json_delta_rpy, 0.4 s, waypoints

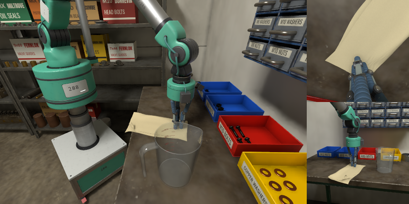R 837 187 875, 1 0 -100, -93 -38 0, 13. Camera 1131 -218 1261, -65 59 -48, 68 73 -2

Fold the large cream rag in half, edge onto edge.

{"arm": {"position": {"x": 30.0, "y": 18.8, "z": -1.5}, "rotation": {"roll": 0.0, "pitch": 0.1, "yaw": 0.0}}}
